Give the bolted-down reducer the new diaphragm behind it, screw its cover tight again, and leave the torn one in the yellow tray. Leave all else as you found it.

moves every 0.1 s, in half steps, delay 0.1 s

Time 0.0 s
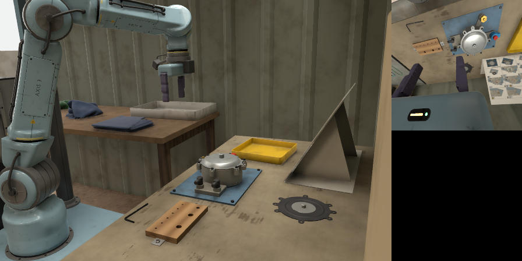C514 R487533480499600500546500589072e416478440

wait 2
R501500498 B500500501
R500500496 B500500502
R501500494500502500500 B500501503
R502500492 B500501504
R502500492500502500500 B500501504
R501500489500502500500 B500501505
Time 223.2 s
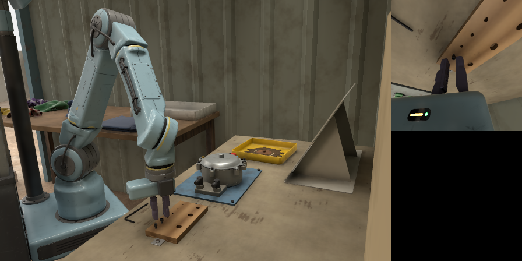C514 R476594419500600500592500539015e446485467

hold
hold
R500504500
R500508500
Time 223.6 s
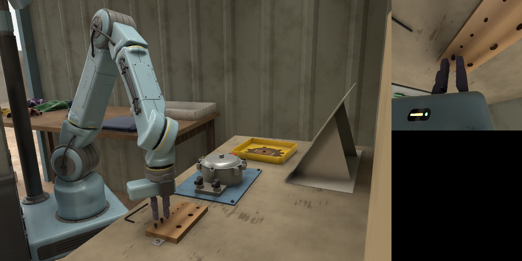C514 R477595419500600500592500539015e446485467

R498512499
R498510499
R498506499
R496502498500500500485
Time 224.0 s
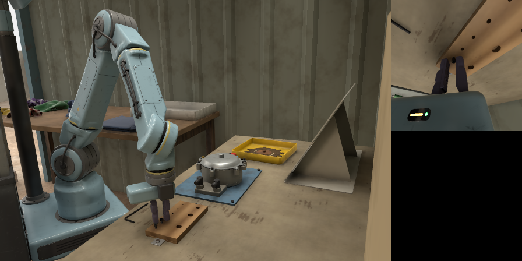C514 R476597419500600500592500539015e447485466

hold
hold
hold
hold
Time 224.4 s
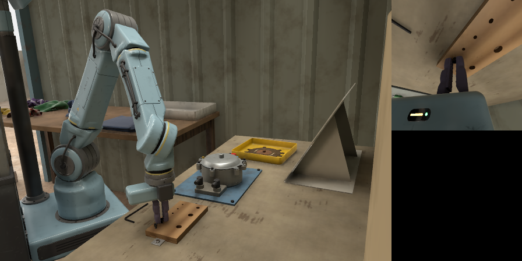C514 R476597419500600500592500539008e447485466

hold
hold
hold
R501496503
R501476503
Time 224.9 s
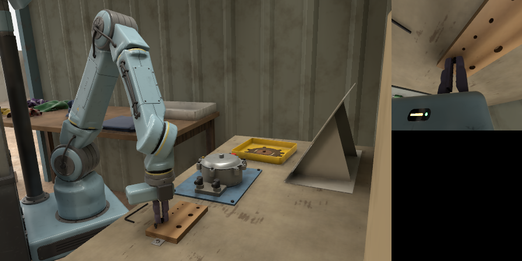C514 R476597419500600500592500539007e447485466

R504454511500498500500
R513450537498492504500
R525456568496488507500
R534464590496484507500
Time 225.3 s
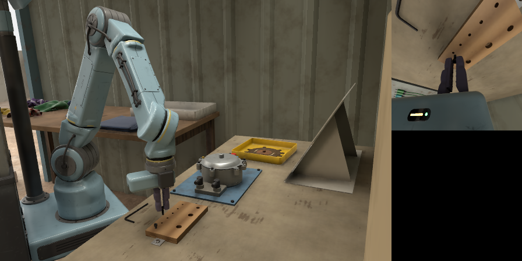C514 R477589423499600499591501541007e441482470

R539468603496480509500
R540472609496480509500
R540472609496480509500
R538472605494480508500
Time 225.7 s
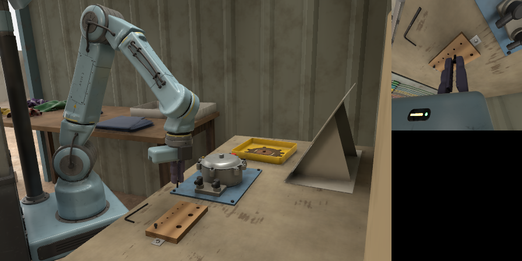C514 R486582444493600495584509553007e436480481

R540474609495480506500
R540476609495480506500
R540478609494480508500
R541484611494478508500
